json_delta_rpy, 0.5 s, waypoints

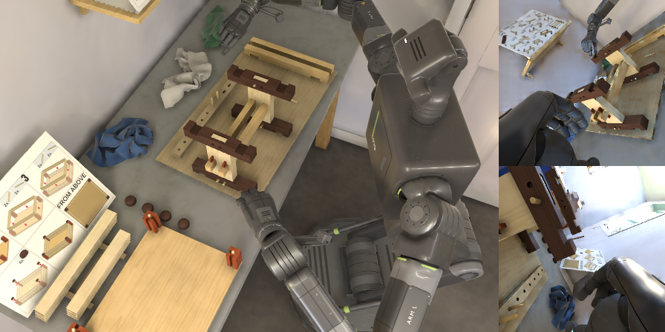R 478 -493 218, 57 23 -79, 20 90 40, 18, tips 15 22 125, 15 67 126, 7 44 74, -10 40 66, -21 39 59. L 386 135 262, 24 -37 -90, -18 89 -42, 41, tips 15 -19 125, 21 -74 126, 5 -75 126, -13 -75 121, -27 -77 110. Base. Camera 383 638 1223, 2 -55 -83, -100 1 -3

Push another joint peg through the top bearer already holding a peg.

{"right": {"position": {"x": 40.1, "y": 28.1, "z": -86.3}, "rotation": {"roll": -17.1, "pitch": -9.7, "yaw": 27.4}, "grip": 0.11, "thumb": {"thumb_x": 0.2, "thumb_y": 6.5, "thumb_z": -0.1}, "index": {"index_x": 0.0, "index_y": -3.1, "index_z": -0.2}, "middle": {"middle_x": -1.0, "middle_y": 0.0, "middle_z": 0.0}, "ring": {"ring_x": 0.0, "ring_y": 0.6, "ring_z": 0.2}, "little": {"little_x": 0.5, "little_y": 0.0, "little_z": 0.1}}, "left": {"position": {"x": 0.7, "y": -0.1, "z": -0.2}, "thumb": {"thumb_x": -0.2, "thumb_y": 0.2, "thumb_z": 0.0}, "index": {"index_x": 0.4, "index_y": -0.5, "index_z": 0.0}, "middle": {"middle_x": 0.0, "middle_y": -0.5, "middle_z": 0.0}, "little": {"little_x": -0.1, "little_y": 0.6, "little_z": -0.1}}}
